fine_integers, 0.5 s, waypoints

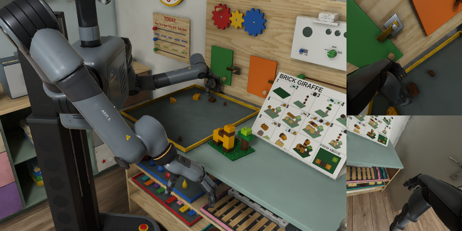R 395 -315 871, 0 0 -100, 100 0 0, 96, tips 17 -13 122, 29 106 123, 6 107 125, -18 107 121. L 454 630 764, 2 3 -100, -63 -77 -3, 50, tips 16 -14 124, 27 -80 124, 6 -80 124, -13 -40 67. Base. Camera 438 -987 1464, -11 88 -47, 99 12 -1
39498,-31501,87099,-22212,-22214,0,9600,1683,-1272,12193,2906,10597,12349,560,10700,12461,-1797,10680,12108,45413,63014,76365,-29266,10465,-143,4967,1648,-1366,12385,2654,-7965,12441,560,-8000,12447,-1312,-4039,6675,0,0,0

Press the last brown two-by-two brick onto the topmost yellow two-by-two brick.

39519,-31524,87110,-22208,-22214,2,9600,1682,-1267,12195,2905,10594,12350,560,10697,12462,-1797,10676,12109,45575,63068,75341,-29558,10348,-61,4974,1656,-1342,12385,2632,-7981,12440,560,-7963,12442,-1309,-4020,6602,8,2,0
